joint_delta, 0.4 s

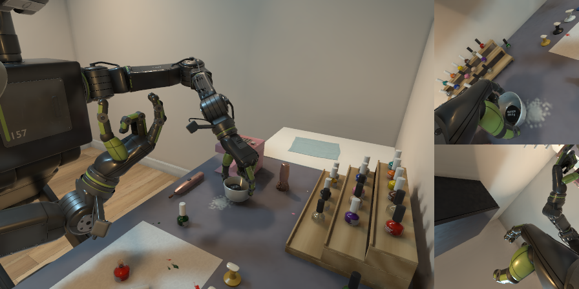R joints 68 31 -94 106 -104 -63 -13, 445 0 307, 1 0 100, 42 91 0, 70, tips 15 4 124, 24 89 125, 6 90 125, -10 40 66, -22 39 60. L joints 100 59 -110 106 64 -50 48, 537 259 44, 1 0 -100, -98 18 -1, 49, tips 15 -2 125, 15 -87 125, 6 -44 64, -10 -41 57, -21 -40 52. Torso joints 265. Camera 803 -304 417, -48 79 -38, 85 52 2

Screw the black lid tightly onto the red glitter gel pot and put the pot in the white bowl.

R500500500500500500500501t500500500i500500500m500500500r500500499l500500500 L489450513424532509468485t501488501i501511500m500500499r499499499l500499499
